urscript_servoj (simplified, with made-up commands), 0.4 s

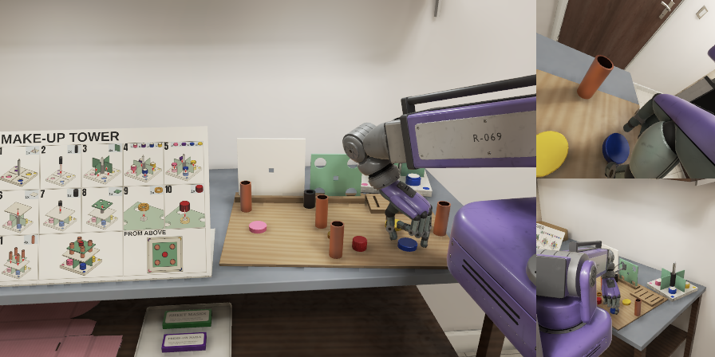R joints -25 71 29 -16 -105 154, 430 107 30, 0 0 -100, -62 -79 0, 28, tips 15 15 122, 15 79 123, 6 36 87, -9 31 78, -18 32 70. Torso joints 695. Base. Camera -376 524 538, 91 -13 -39, -14 -99 -1
servoj([-0.4351, 1.2432, 0.029, -0.2846, -1.8274, 2.6836])
rq_move(180)
set_thumb([0.015, 0.015, 0.122])
set_index([0.015, 0.079, 0.123])
set_middle([0.006, 0.036, 0.087])
set_ring([-0.009, 0.031, 0.078])
set_little([-0.018, 0.032, 0.070])
set_torso([0.695])
set_base([0.000, 0.000, 0.0000])

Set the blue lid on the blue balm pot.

servoj([-0.4357, 1.2307, 0.031, -0.2829, -1.8142, 2.6879])
rq_move(209)
set_thumb([0.015, 0.022, 0.122])
set_index([0.015, 0.070, 0.123])
set_little([-0.017, 0.033, 0.071])
